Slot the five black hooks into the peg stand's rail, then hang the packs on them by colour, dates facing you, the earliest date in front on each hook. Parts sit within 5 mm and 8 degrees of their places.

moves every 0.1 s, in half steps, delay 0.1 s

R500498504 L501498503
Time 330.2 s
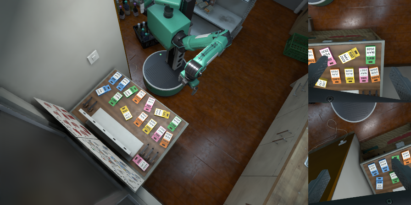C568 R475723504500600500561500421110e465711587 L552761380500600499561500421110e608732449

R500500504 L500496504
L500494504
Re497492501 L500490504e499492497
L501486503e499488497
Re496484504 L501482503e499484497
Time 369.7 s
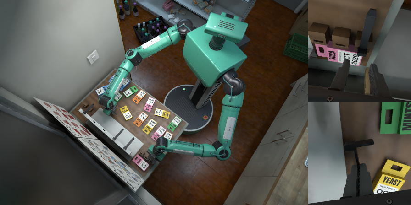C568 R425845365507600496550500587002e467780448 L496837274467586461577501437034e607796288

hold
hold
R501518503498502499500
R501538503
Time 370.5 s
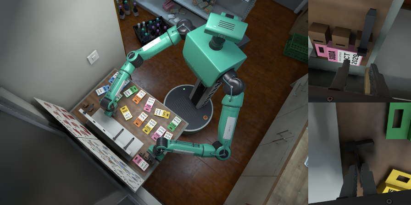C568 R425853365507600496549500587020e469783447 L496837274467586461577501437034e607796288

hold
R501498503501500503500
R500492504506500514500
R496486507515500528500
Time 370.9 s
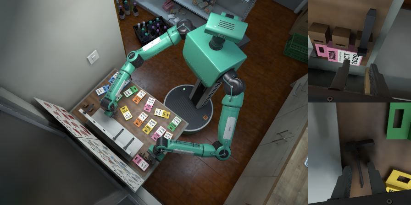C568 R425853365506600497549500587028e469783446 L496837274467586461577501437034e607796288

R496482507519500534500
R496484507520500535500
R497484505519500537500
R498482504519500537500
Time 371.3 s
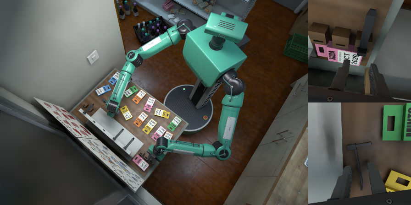C568 R424850366482598510549500587028e468781446 L496837274467586461577501437034e607796288

R500482504519500537500
R503484504520500535500
R503484504520500535500
R505484503520500535500
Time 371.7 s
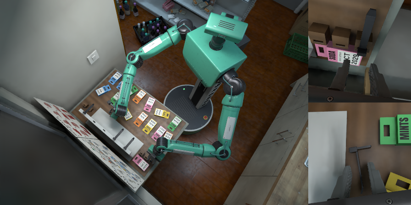C568 R424847366458588524549500587028e469779443 L496837274467586461577501437034e606796288

R505484503519500537500e515492461
R508486502519500534500
R508486502516500531500
R509488500514500525500
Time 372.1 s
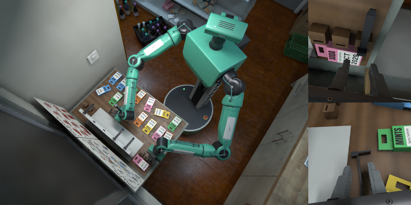C568 R425844366438570535549500587028e471778436 L496837274467586461577501437034e606796288

R505492503508500515500
hold
hold
hold
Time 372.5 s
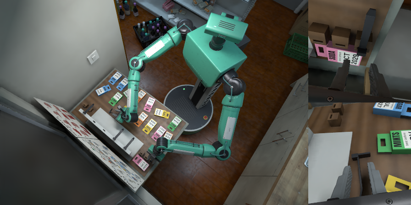C568 R426843365432563538549500587028e473778433 L496837274467586461577501437034e606796288

hold
hold
R498524499500502500500
R497548496501504498500
R499548497
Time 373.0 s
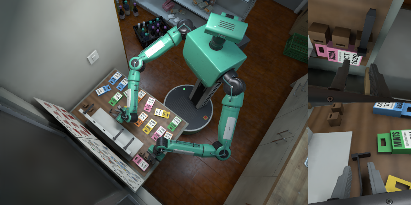C568 R426845365432563538549500587028e474779432 L496837274467586461577501437034e606796288

R500526500
R501510503
R503502504
hold
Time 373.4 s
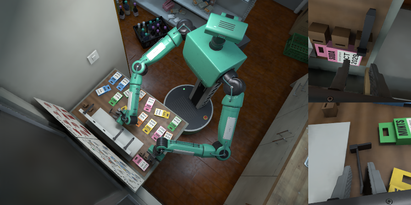C568 R425852364433563540550499586028e478783428 L496837274467586461577501437034e606796288

R501498503500500500472
hold
hold
hold
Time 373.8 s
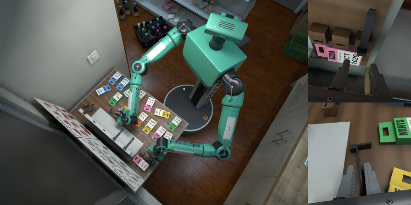C568 R425852364433563540550499586006e478783428 L496837274467586461577501437034e606796288

hold
R501486503
R501472503
R501454503
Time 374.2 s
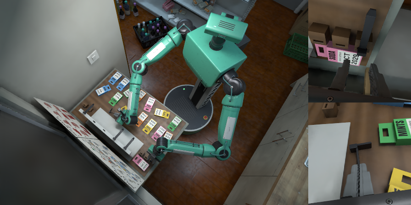C568 R425851364433563540550499586002e478783428 L496837274467586461577501437034e606796288

R501444503497498501500
R502446496486490502500
R503454490474482503500
R503458486468478502500e461474554
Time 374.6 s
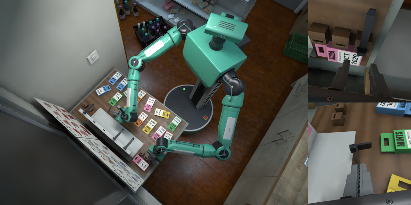C568 R426841363431565532546505589002e473778433 L496837274467586462577501437034e606796288

R502456483466478501500
R502458483466478501500
R500456482464478500500
R499456484465478498500
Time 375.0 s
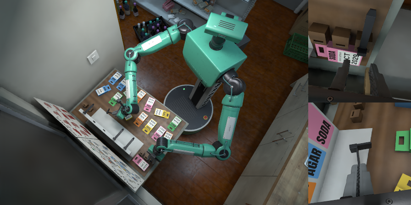C568 R426832359427568505531527591002e465773446 L496837274467586461577501437034e606796288

R499456484465476498500
R498456486467476499500
R498454486467478499500
R498454486466478496500
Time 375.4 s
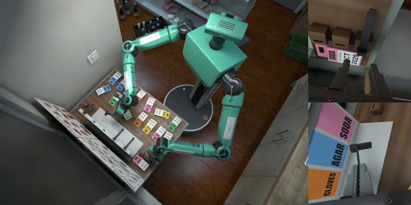C568 R425823356429567476517549586002e461771459 L496837274467586461577501437034e606796288

R498454486466476496500
R496454487467476494500
R496454487467476494500
R496452487467476494500
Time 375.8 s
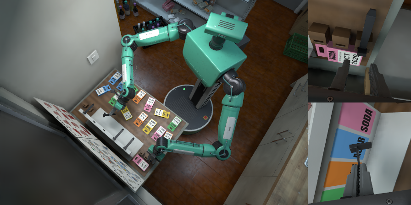C568 R425814352438560450506568573002e459770471 L496837274467586461577501437034e606796288

R495452488467476494500
R493452487467476494500
R493454487468476493500
R490454488468474493500
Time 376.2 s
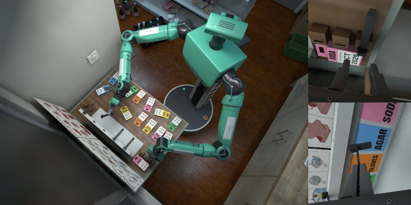C568 R423804349450548427498583556002e459771481 L496837274467586461577501437034e606796288

R489454490468474493500
R487456491469474491500
R485458490469474491500
R480458490469474491500
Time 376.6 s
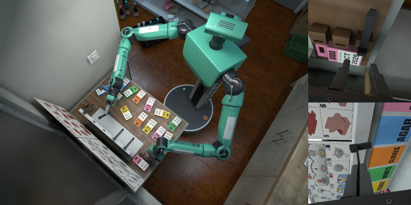C568 R420795347468532411495593535002e458768486 L495837274467586461577501437034e606796288

R476464490471474492500
R470470494471474492500e489416452
R468478497471472490500 Le495494497
R470492498473472491500
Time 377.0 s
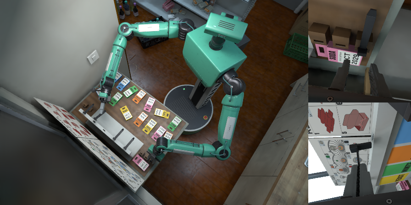C568 R414789345487513402496599513002e456752482 L496837274467586461577501437034e606796288

R471496499477476493500
R487506500487486495500
R496498500
hold
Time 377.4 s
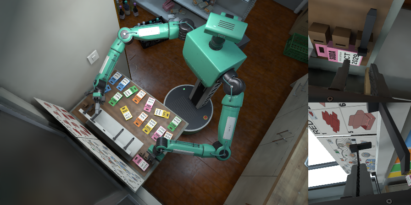C568 R409789344501500400500600500002e456752471 L495837274467586461577501437034e606795287

hold
L502498501
hold
R504500502
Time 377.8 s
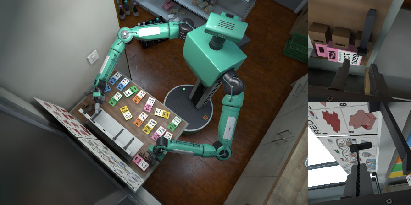C568 R409789344501500400500600500002e456752471 L496837274467586461577501437034e607795287

hold
R504498502
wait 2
R504500502
R503504504
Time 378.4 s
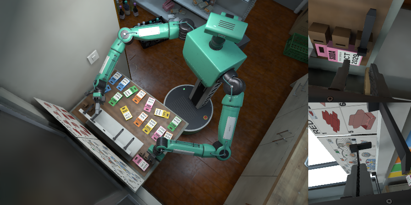C568 R409789344501500400500600500002e456752471 L495837274467586461577501437034e607795287

R504508504
R504510504
R504510504
R503508504
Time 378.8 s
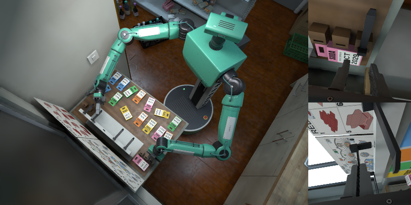C568 R410791344501500400500600500002e456753471 L495837274467586461577501437034e607795287

R501508503
R502508501
hold
hold
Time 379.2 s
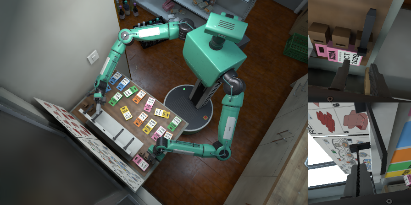C568 R410793344501500400500600500002e456755471 L496837274467586461577501437034e607795287

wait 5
R503496504
hold
hold
R503512504 L501522498
R504526502497500501500 L498544495
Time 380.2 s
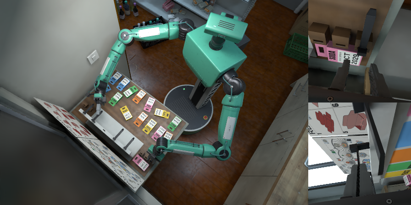C568 R410793344501500400500600500002e456755471 L495837274467586461577501437034e607795287

R504532502 L500546496
R504522502 L499526497
R503510504 L502510501
hold
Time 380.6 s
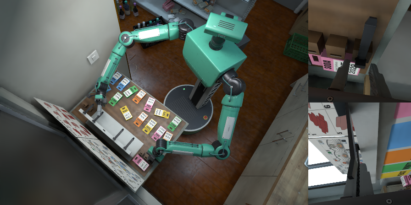C568 R410799344501499400499600499002e457759470 L495845273467586461577501437034e606797289

hold
R503498504500500500526 L502498501500500500466
hold
hold
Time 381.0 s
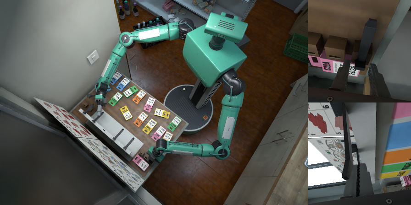C568 R410799344501499400499600499002e457760470 L495845273467586461577501437022e606798289

hold
R502498505503500499500 L501496503
R503500521507502490500 L501486503
R502500541512502481500 L501472503
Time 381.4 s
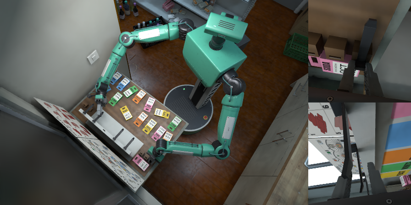C568 R410800345501500400500600500028e457759470 L495845273467586461577501437017e606798289

R503502551516504472500 L501454503
R507504553520506470500 L503438504
R514508547522508466500e497444532 L502416501
R523510543522508466540 L500400500
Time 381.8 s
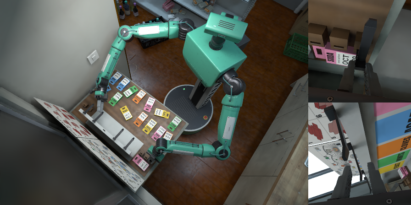C568 R410800353499510401517598510028e456752479 L495837273467586461577501437017e606795288

R533514532521510468540 L499392502
R541520525523512469536 L496392504e475460483
R546520516521512468500 L488390510
R547518508521514468500 L481392515
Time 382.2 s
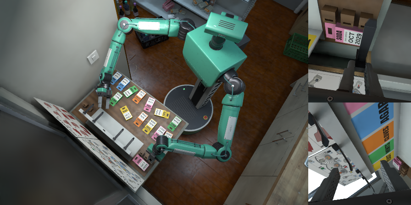C568 R416804360495526404541589522076e456742486 L495816274467586462577501437017e604788284

R547520504521514468500 L468400524
R549520500520516470500 L453410530
R547522499520518470500 L439424541
R547522499520518470500 L429436547
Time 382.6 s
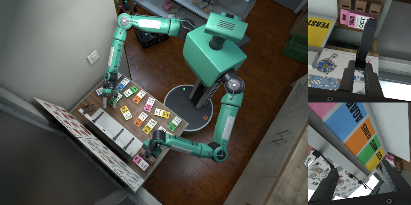C568 R426808361493541409562573528076e456735486 L488795278467586462577501437017e592781284

R547520499522520471500 L421450554
R548520498521522472500 L416460554e405468537
R549520496518522473500 L413470557
R548522498518522473500 L413476557
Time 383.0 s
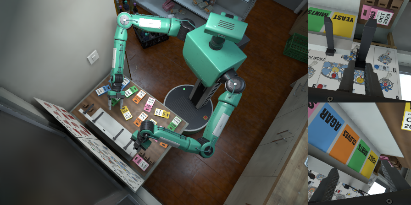C568 R435813361491555417580553526076e456730482 L472785288468587462578501437017e573775290

R547520497518524473500 L411484560
R547520495519526476500e498514477 L410488558
R550522494519526476500e497522479 L410492558
R549522496519528476500e498518472 L410496558
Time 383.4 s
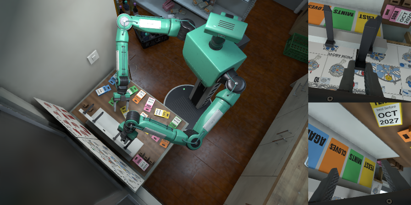C568 R444818360489567427593534517076e456732480 L453781300468587462578501437017e555769302

R549522496518528478500e500510464 L411500556
R549524496517530480500 L412504554
R547522495517530480500 L416510551
R547522497518530482500 L422516548
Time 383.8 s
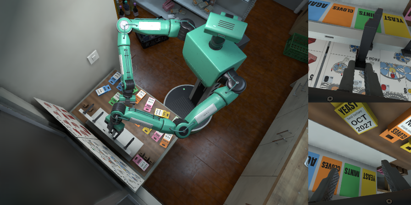C568 R453823359487578439599517500076e456735474 L434781312468587462578501437017e539762318

R546522494518532482500 L438520534
R547524495517532484500 L459522519
R546522494517534484500e508510444 L481516506
R546522494516534486500e510504445
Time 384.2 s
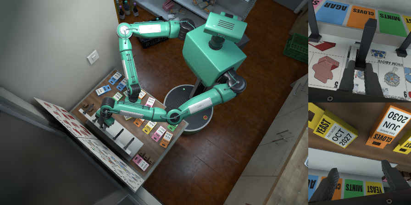C568 R462828358485587452598505479076e457737465 L420786320468587462578501437017e530757334

R545524496517534488500e512512441
R545528496517534488500e513518444
R542528497517536488500
R539530498516534490500
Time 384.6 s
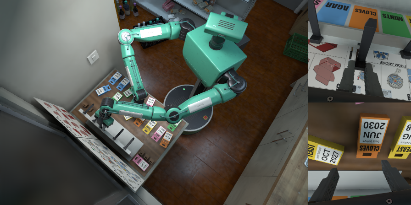C568 R471833356484593467590500456076e459739454 L419786319467586462577501437017e529756335

R533532497513528493500
R528536498509520496500
R516524499505510498500
hold
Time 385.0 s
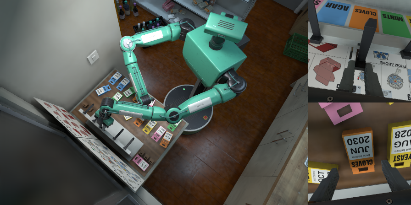C568 R478840356484596479579500438076e461744445 L419787320467586462577501437017e529756335

hold
hold
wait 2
R503498499 L507498499
hold
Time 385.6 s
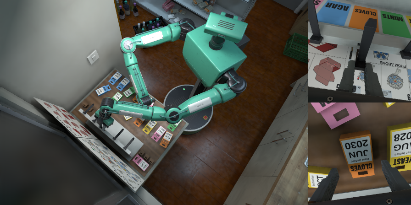C568 R478842356484597480578500437076e462745444 L419787320467586462577501437017e529756335

R503498499
hold
hold
L505498503
L504502502
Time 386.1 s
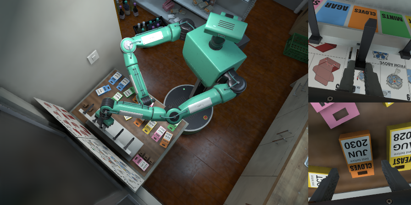C568 R478842356484597480578500437076e462745444 L419787319467586462577501437017e529757335

L504508500500502500500
L504510500
L504510502
L504508502
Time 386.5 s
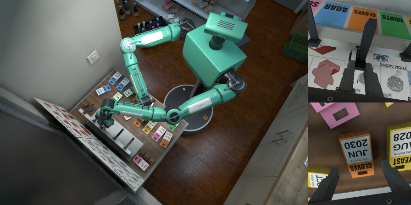C568 R478842356484597480578500437076e462745444 L419789319467586462577501436017e530758334

L504508502
L504508500
L504508500
L504506500
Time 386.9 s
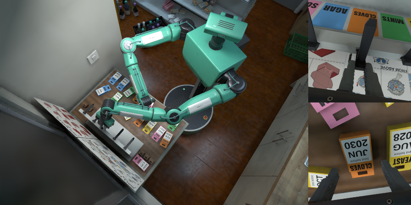C568 R478842356484597480578500437076e462745444 L419791319467586462577501436017e530759335

L504504502
hold
hold
hold
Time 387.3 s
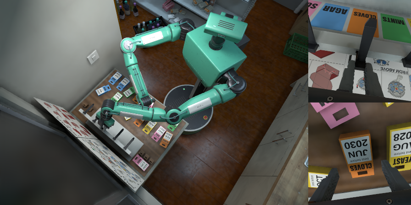C568 R478842356484597480578500437076e462745444 L419792319467586462577501436017e530760335

hold
R502530501e505518491 L504510500e494496508
R502556501500502500500e506538488 L504524500
R504558502e506540488 L504528500
R503538499e505526489 L504522500
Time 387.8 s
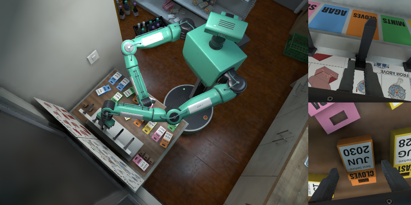C568 R478849356484597481577500437076e462748443 L419795319467586462577501436017e530760335

R504518502e504518493
Re502506496
hold
R502498501499500502476 L504500502500498500517
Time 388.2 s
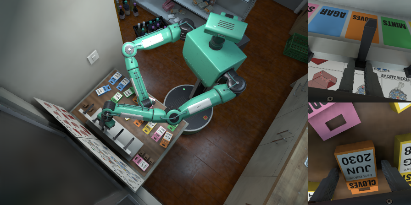C568 R478853356484597481577500437076e463751442 L419797319467586462577501436017e530762335

hold
hold
hold
R503496499497500501500 L506494501
R497478496487500509500 L519484507
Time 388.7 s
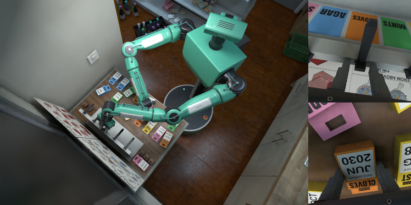C568 R478853356483597480577500437055e463751442 L419798319468586462577501437034e530762335

R491456495477500520500 L537474512
R488444494469500525500 L565474513501500498500
R484444492467500526500 L591484510
R478446491467500526500 L607496505e563546420
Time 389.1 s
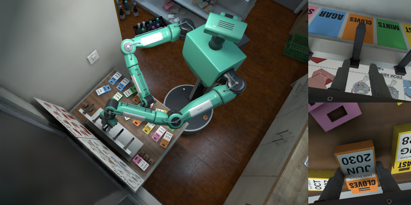C568 R476846355473590467577500436055e461748446 L426794321468587462577501437034e534766328

R472448493469500527500 L613506503503500499500
R468450493469500527500 L614514502504500497500
R463454493469500527500e491516536 L614518502
R461456493469500527500 L613520499502500496500
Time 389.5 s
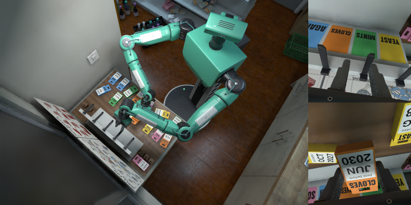C568 R471835353457574448577500436055e459749455 L448794322468587463577501437034e549776312

R459458493469500527500 L613522499502500496500
R458460490467500526500 L611524498
R455462491467500526500e499534529 L611526498502500496500e579534459
R455464491469500527500e500534522 L609526497504500497500e583514452
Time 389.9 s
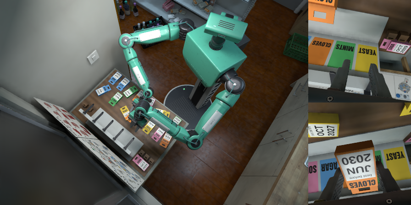C568 R462827351445551434577500436055e457755462 L471799321469588463577501436034e564786301

R454464488469500527500e503538517 L612528496e588496446
R455468486469500527500e504542513 L610528495502498496500e587480443
R455470486466500528500e506542505 L612530496e590484451
R456474485466500528500 L609530497504500497500
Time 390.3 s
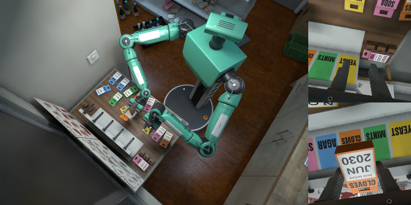C568 R452820349438525425577500436055e458762466 L493805320470588465577501436034e582786290

R456474480469500527500 L609532497504500497500
R457476478469500527500 L607530496
R460478477469500527500e515538470 L607530496502500496500
R464484473472498524500e517532462 L603530496
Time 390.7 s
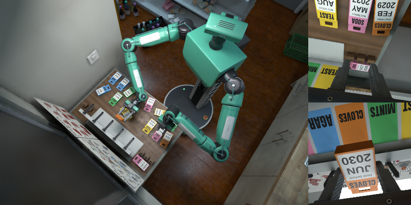C568 R442815345436495423577500436055e460771465 L515811319471589466577501436034e602787284

R468486470478500518500e518528460 L594528496503500499500
R480492481486500511500e514520473 L577522499
Re506508483 L559514499501500498500
L530506502
